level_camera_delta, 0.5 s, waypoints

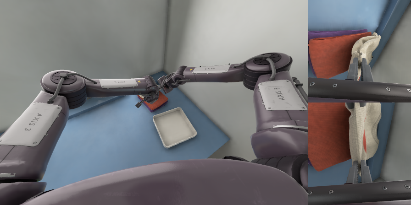R 44 561 557, -30 78 55, -53 -61 58, 6. L -50 561 481, -16 74 66, -58 -61 54, 7. Base. Camera 690, 0 81 59, 100 0 0

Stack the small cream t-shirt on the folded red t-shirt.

R518526475500500499501 L518526475499500499500 B500500500
